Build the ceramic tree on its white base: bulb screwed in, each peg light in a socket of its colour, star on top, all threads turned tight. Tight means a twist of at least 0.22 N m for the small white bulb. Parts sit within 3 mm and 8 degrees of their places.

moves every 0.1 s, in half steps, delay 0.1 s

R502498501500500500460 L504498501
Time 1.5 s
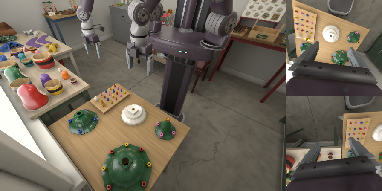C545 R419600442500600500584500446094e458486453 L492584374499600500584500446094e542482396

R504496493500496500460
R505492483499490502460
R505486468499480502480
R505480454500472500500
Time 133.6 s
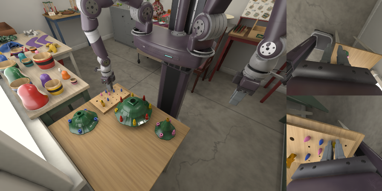C545 R439656422500600500526500597012e436528420 L591596338500600500443500418022e580475364

R509432478500496500500
R518426453500490500500
R528438427500486500500
R535460408501482498500
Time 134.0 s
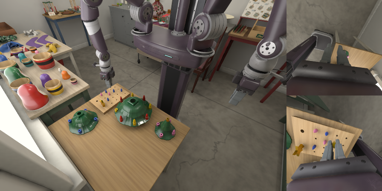C545 R441641414499600500521500598012e445513414 L591596338500600500443500418022e580475364

R537478400501480498500
R537486396500480500500
R537486396500480500500
R539488395498480499500
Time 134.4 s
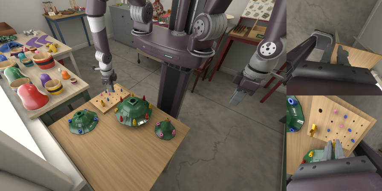C545 R449637393500600501507499600012e458511403 L591596338500600500443500418022e580475364

R540492397498480499500
R537494400498480499500
R531502424498486499500
R521510450498490499500
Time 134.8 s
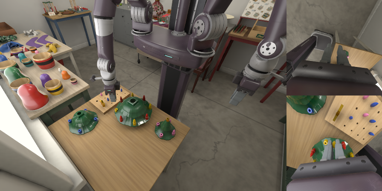C545 R456635374499600501494499600012e466512396 L591596338500600500443500418022e580475364

R509508476
hold
hold
hold
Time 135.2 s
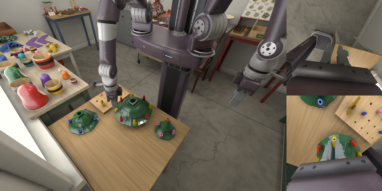C545 R458637367500600500489500599012e469515393 L591596338500600500443500418022e580475364

hold
hold
hold
R499502502
R499506504
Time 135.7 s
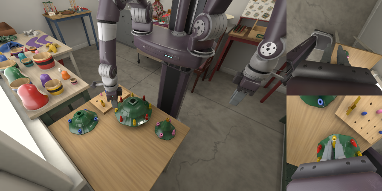C545 R458637367500600500489500599012e469515393 L591596338500600500443500418022e580475364

R501508504
R501510504
R501510502
R499510502
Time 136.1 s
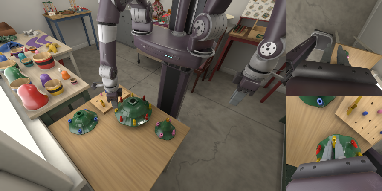C545 R458639367500600500489500599012e468518392 L591596338500600500443500418022e580475364

R499510502
R499510504
R501510504
R499510502
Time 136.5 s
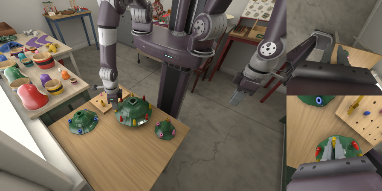C545 R458642367500600500489500599012e468519391 L591596338500600500443500418022e580475364

R499510502
R499508502500500500510
hold
hold
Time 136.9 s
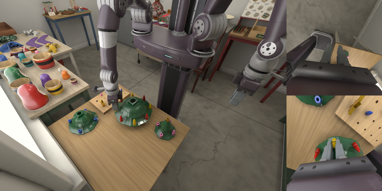C545 R458644367500600500489500599022e468522391 L591596338500600500443500418022e580475364

hold
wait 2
R501480504
R498458506
R494438513501496498500
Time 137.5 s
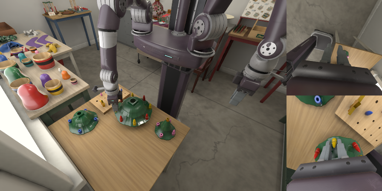C545 R458641367500600500489500599022e468518392 L591596338500600500443500418022e580475364

R484430525501490498500
R469456549500480500500
R455494570500472500500
R448524579500468500500
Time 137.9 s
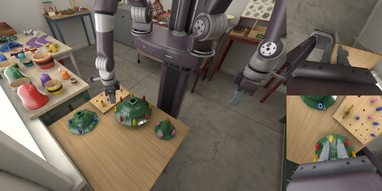C545 R454631374500600500479500598022e464509399 L591596338500600500443500418022e580475364

R449542577500468500500
R452550573502470501500
R456552566502472501500
R469546549499480502500
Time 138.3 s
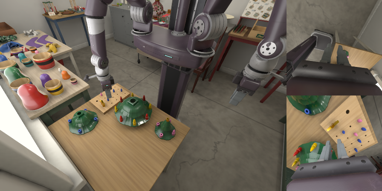C545 R443640390501600500457500590022e452516404 L591596338500600500443500417022e580475364

R483536530499488502500
R492520514
R498506506
hold
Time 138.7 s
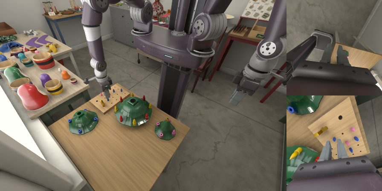C545 R440646395500600500450500587022e448520405 L591596338500600500443500418022e580475364

hold
hold
hold
hold
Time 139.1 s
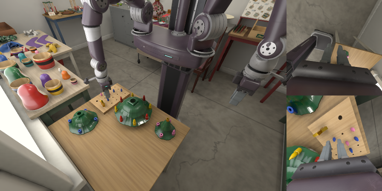C545 R440646395500600500450500587022e449520405 L591596338500600500443500418022e580475364

R499516502
R499534502
R499540502
R499536502
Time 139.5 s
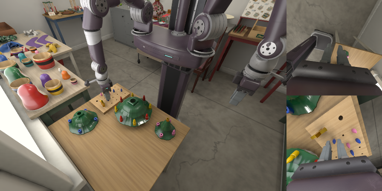C545 R440652395500600500450500587022e448526404 L591596338500600500443500418022e580475364

R501524502
hold
R501500502
hold
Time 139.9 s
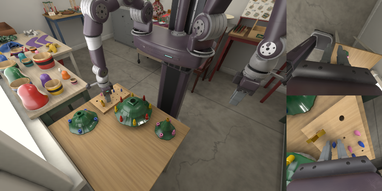C545 R440656395500600500450500587022e447529404 L591596338500600500443500418022e580475364

R499498502500500500487
hold
hold
hold
hold
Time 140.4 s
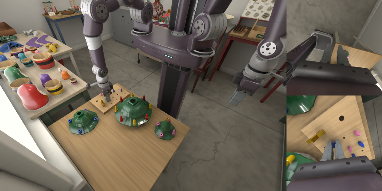C545 R440656395500600500450500587012e447529404 L591596338500600500443500418022e580475364

hold
R501478502e513482514
R500452500
R498422493500502500500
R494406479500508500500
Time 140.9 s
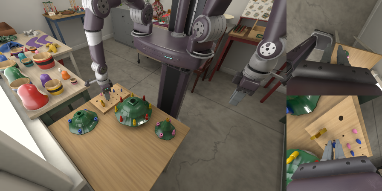C545 R439646394500600500451500587012e450521407 L591596338500600500443500418022e580476366

R485426450500518500500e515454506 Le508492481
R475456420501526498500e512484481 Le506492485
R470488402501530498500
R469516399500532500500
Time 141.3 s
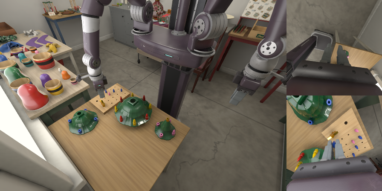C545 R435636379500600501466500594012e453516403 L591596338500600500443500418022e581475363

R468532401498532499500
R472540411498530499500
R482540434498522501500
R488534461498514501500
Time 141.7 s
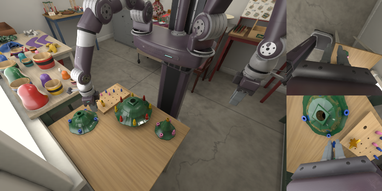C545 R429644360501600501487499599012e453532395 L591596338500600500443500418022e581475364

R494520484
R497506497498502501500
hold
R499498502
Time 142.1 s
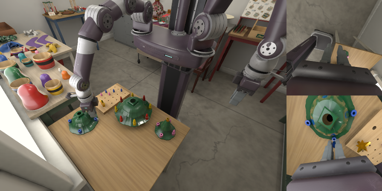C545 R428647358500600500490500599012e452535395 L591596338500600500443500418022e581475364

hold
hold
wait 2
R501502502
R501506502
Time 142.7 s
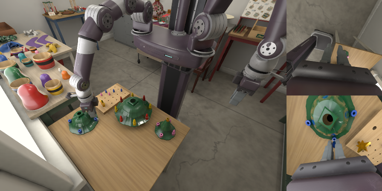C545 R428647357500600500490500599012e452536395 L591596338500600500443500418022e581475364

R499508502
R499508502
R499510502
R499510502
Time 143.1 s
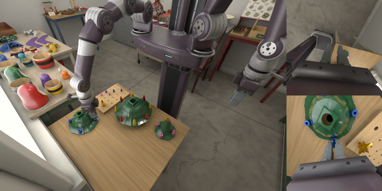C545 R428650357500600500490500599012e452538394 L591596338500600500443500418022e581475364

R499510502
R499510502
R499510502
R499510502
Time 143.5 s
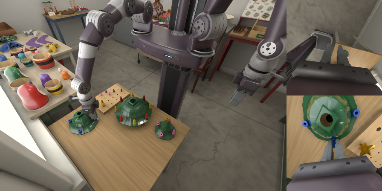C545 R428652357500600500490500599012e452541394 L591596338500600500443500418022e581475364

R501508502
R501506502500500500510
R499504502
hold
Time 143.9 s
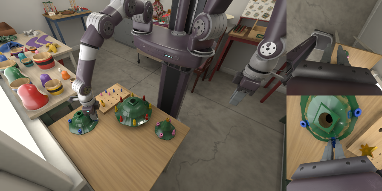C545 R428654357500600500489500599012e452542394 L591596338500600500443500418022e581475364

hold
hold
hold
R501498502
hold
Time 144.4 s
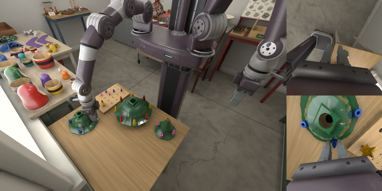C545 R428654357500600500490500599022e452542394 L591596338500600500443500418022e581475364

hold
R499480502 Le495506511
R501458504
R504436514500504500500
R511426528500510500500
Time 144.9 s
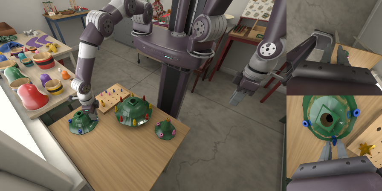C545 R428650358500600500490500599022e452538394 L591596338500600500443500418022e580476365

R524442555500520500500
R533464578501528498500
R535488594501534498500
R532504599501536498500
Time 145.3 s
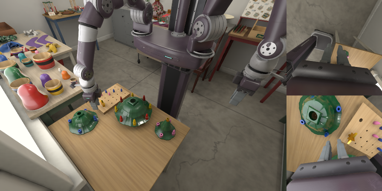C545 R434638370500600499506501600022e454519401 L591596338500600500443500418022e580476365

R521512600502536499500
R509512598502534499500
R498512599500534500500
R487512600500534500500
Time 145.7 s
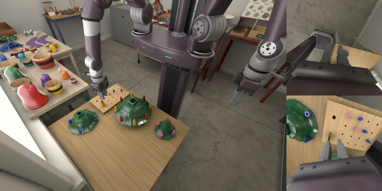C545 R437640391500600500532500595022e450516409 L591596338500600500443500418022e580476365

R480516598502534501500
R478518591502532499500
R484522568501524498500
R490522543500514500500e487522530 Le500498500
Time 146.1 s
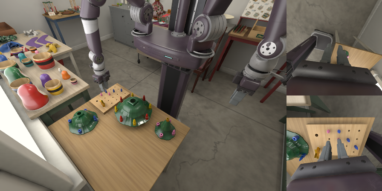C545 R433644411500600500554500584022e442518419 L591596338500600500443500418022e580476365

R494514521e496516515
Re497504503
hold
hold
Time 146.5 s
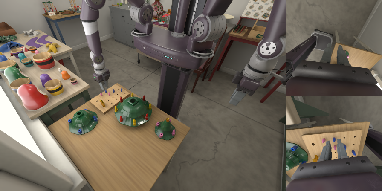C545 R432646414500600500557500582022e442520421 L591596338500600500443500418022e580476365

hold
hold
hold
R502516501
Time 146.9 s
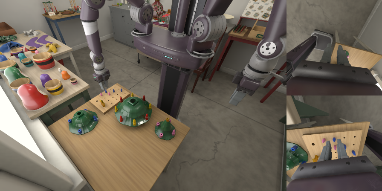C545 R432646414500600500557500582022e442520421 L591596338500600500443500418022e580476365

R502534501e502536501 Le501500498
R501542502e507544504 Le501500496
R499536502e507538504 Le501500496
R499522502e502524499
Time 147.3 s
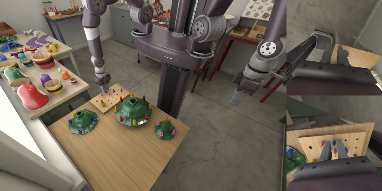C545 R432654414500600500557500582022e442528421 L591596338500600500443500418022e580476365

R501508502e499510498
Re501502498
hold
hold
R500500500500502500487
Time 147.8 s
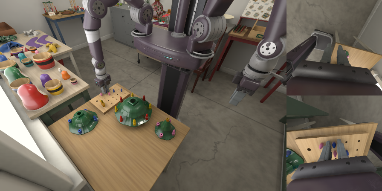C545 R432656414500600500557500582022e442529421 L591596338500600500443500418022e580476365

hold
hold
R501498502
hold
hold
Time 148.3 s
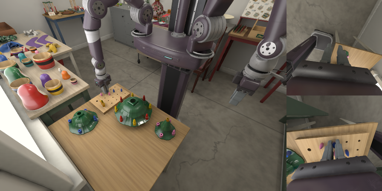C545 R432656414500600500558500582012e442529421 L591596338500600500443500418022e580476365

hold
R499478502
R501454498
R499432481500506500500
R497424462500516500500
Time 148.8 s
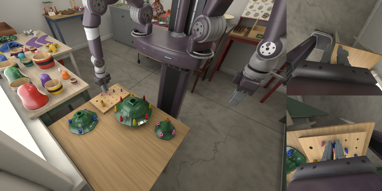C545 R432649413500600500558500581012e445521421 L591596338500600500443500418022e580476365

R492446435501526498500
R488476413501534498500
R479498408500538500500
R469508414498538499500
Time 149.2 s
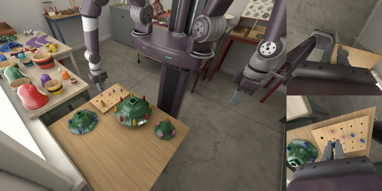C545 R430640398500600501574500567012e448518414 L591596338500600500443500418022e580476365

R454510422498538499500
R441510431498538501500
R432512439498536501500
R431516444498534501500
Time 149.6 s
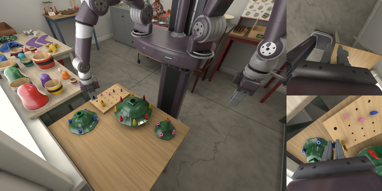C545 R419642382500600501590499544012e445528408 L591596338500600500443500418022e580476365

R443522459498528501500
R464524475498518501500
R482514491
R494504500499502502500
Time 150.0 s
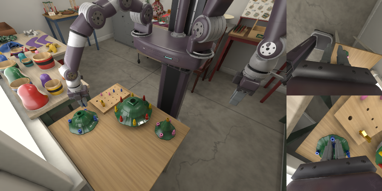C545 R409647373500600500596500528012e442537406 L591596338500600500443500418022e580476365

hold
hold
hold
hold
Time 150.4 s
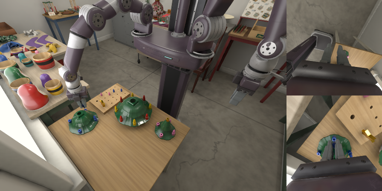C545 R409647374500600500596500528012e442538406 L591596338500600500443500418022e580476365

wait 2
R501500502
R500506500
R500510500
R500510500
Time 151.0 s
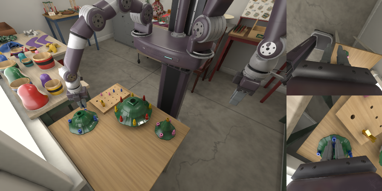C545 R409648373500600500596500528012e442539406 L591596338500600500443500418022e580476365

R499510502
R501510502
R501510502
R501510502
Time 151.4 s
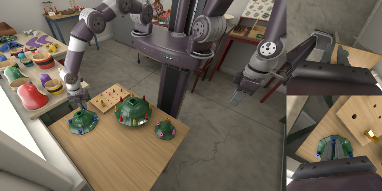C545 R409651373500600500596500528012e441541406 L591596338500600500443500418022e580476365

R499510502
R499510502
R499510502
R499506502500500500510
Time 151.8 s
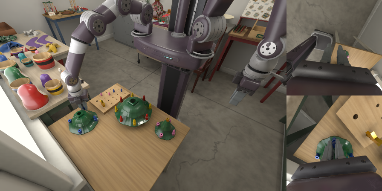C545 R409654373500600500596500528012e441544406 L591596338500600500443500418022e580476365

hold
R502500501
hold
hold
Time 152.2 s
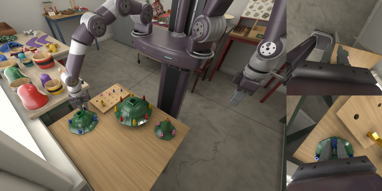C545 R409654373500600500596500528022e441544405 L591596338500600500443500418022e580476365

hold
R501478502
R500456500498498499500
R501442488498488499500
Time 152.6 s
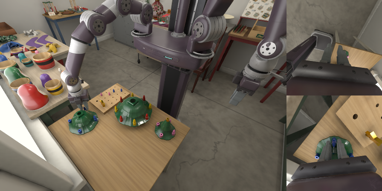C545 R409650373500600500596500528022e441540406 L591596338500600500443500418022e580476365

R505442476500474500528
R503452468502466501500
R504466464502464499500
R505476462501462498500
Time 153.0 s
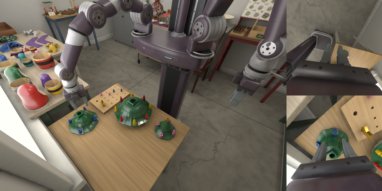C545 R409640366500600500587500549050e444535403 L591596338500600500443500418022e580476365

R505480462498462499500
R504484464498462499500
R504488466500464500500
R503498474500472500500
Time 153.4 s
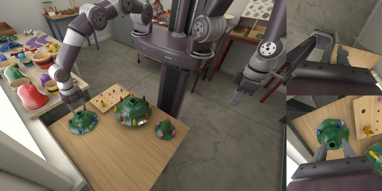C545 R410637358500600500570500572050e445537400 L591596338500600500443500418022e580476365

R503508484500482500500
R500508492
hold
R501498502498500501500
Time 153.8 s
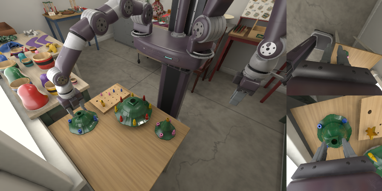C545 R410638355500600500564499577050e446540399 L591596338500600500443500418022e580476365

hold
hold
hold
hold
R499498502
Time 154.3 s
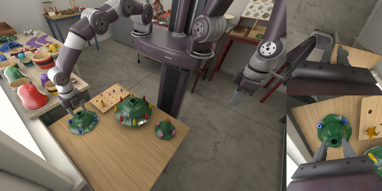C545 R410638355500600500564500577050e446539399 L591596338500600500443500418022e580476365

hold
hold
R499510502500498500500
R499520502
R499524502
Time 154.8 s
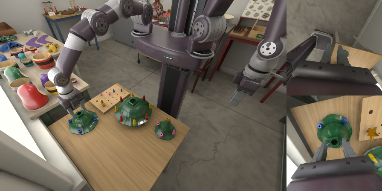C545 R410640355500600500563500578050e446542399 L591596338500600500443500418022e580476365

R499522502
R499514502
R501506502500500500500
hold
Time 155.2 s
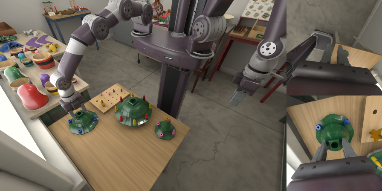C545 R410644355500600500563500578050e445545399 L591596338500600500443500418022e580476365

hold
R499498502500500500460
R499498502500500500460
R501498502500500500464
